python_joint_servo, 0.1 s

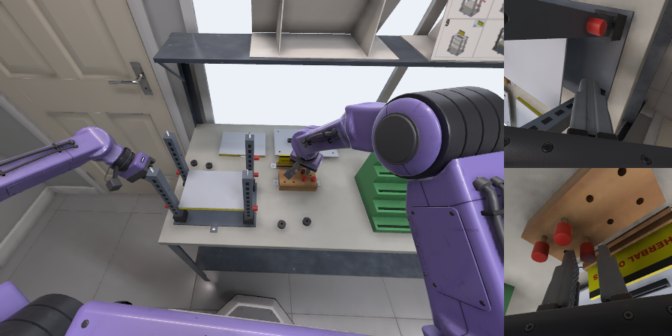R joints 126 -14 9 85 -20 -33 75, 603 -142 64, 30 -16 -94, 45 89 -1, 24. L joints 134 79 31 105 -30 -73 30, 454 323 117, 3 -57 -82, -5 82 -57, 0. Torso joints 740. Base. Head 6 52. Camera 126 8 650, 62 6 -78, 10 -99 0
right.servo_j([2.207, -0.237, 0.161, 1.492, -0.351, -0.574, 1.318])
right.gripper.move(0.024)
left.servo_j([2.340, 1.382, 0.532, 1.826, -0.523, -1.275, 0.531])
left.gripper.move(0.000)
torso.move(0.740)
base.move(0.000, 0.000, 0.000)
head.move(0.100, 0.900)

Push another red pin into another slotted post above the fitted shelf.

right.servo_j([2.203, -0.237, 0.160, 1.489, -0.352, -0.573, 1.317])
right.gripper.move(0.000)
left.servo_j([2.340, 1.381, 0.533, 1.826, -0.522, -1.275, 0.531])
